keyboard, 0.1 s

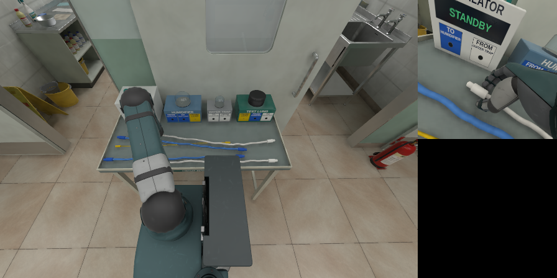R -366 867 669, -36 93 7, 7 -5 100, 34, tips 15 22 124, 24 71 125, 7 71 125. Base. Head -90 54. Camera 885, 0 81 58, 100 0 0

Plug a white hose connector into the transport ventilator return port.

> a2 q1 l1 x1
